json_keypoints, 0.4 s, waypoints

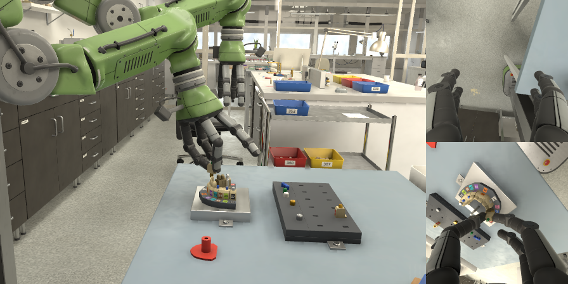R 381 1 74, 30 -8 -95, -57 79 -25, 9, tips 18 -25 147, 18 0 140, -18 8 146, -18 -99 132. L 453 333 157, 0 0 -100, 0 -100 0, 126, tips 18 74 147, 18 -74 147, -18 -74 147, -18 74 147. Base. Camera 307 -755 298, 9 97 -24, 100 -9 2
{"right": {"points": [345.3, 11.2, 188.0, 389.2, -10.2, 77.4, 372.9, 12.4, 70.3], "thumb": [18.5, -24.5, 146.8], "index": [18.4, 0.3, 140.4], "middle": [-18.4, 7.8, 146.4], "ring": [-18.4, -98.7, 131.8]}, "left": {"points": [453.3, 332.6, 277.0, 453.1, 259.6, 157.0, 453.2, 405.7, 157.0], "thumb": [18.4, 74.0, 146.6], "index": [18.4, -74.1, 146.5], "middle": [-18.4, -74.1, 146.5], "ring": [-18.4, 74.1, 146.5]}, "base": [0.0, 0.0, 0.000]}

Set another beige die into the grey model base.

{"right": {"points": [344.0, 13.7, 178.0, 386.7, -7.4, 67.4, 375.7, 8.5, 61.9], "thumb": [18.5, -15.4, 144.3], "index": [18.4, -8.8, 135.3]}, "left": {"points": [453.4, 332.6, 276.9, 453.3, 259.6, 156.8, 453.4, 405.7, 157.0]}, "base": [-0.2, 0.0, 0.000]}
